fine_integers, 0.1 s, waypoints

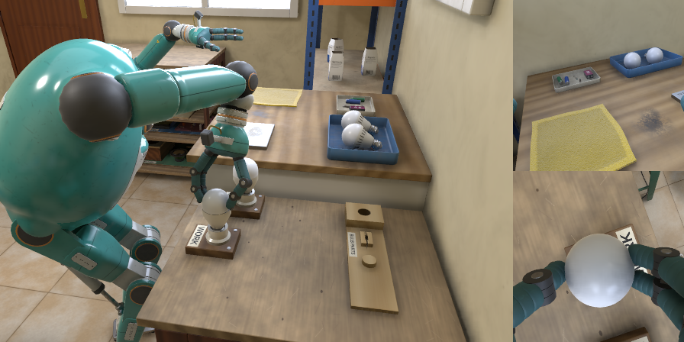R 303 -432 117, -27 -34 -90, -77 64 -1, 45, tips 0 -32 145, 12 29 146, -12 32 146. L 442 275 285, 75 -66 -7, -66 -73 -15, 126, tips 0 75 145, 12 -74 147, -12 -74 147. Base. Camera 235 -1091 538, 19 86 -48, 98 -22 0
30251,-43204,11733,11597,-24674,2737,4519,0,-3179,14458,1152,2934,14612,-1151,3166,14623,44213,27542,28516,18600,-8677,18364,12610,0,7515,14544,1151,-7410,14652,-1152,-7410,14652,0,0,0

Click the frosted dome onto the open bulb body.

30250,-43202,10678,11771,-24633,2717,3069,0,-504,13570,1151,896,14025,-1152,857,14027,44225,27521,28527,18603,-8678,18362,12610,0,7516,14543,1151,-7410,14652,-1152,-7410,14652,-5,10,0
